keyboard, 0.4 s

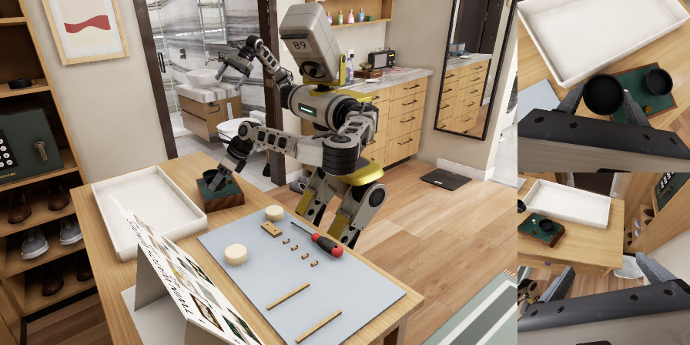R -159 253 1461, -63 68 -38, -72 -33 62, 110. L -177 471 944, -61 78 11, 18 1 98, 67. Base. Camera 1408, -4 43 90, 100 8 0

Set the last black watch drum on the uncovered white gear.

L> a10 f16 w54 e12 x10
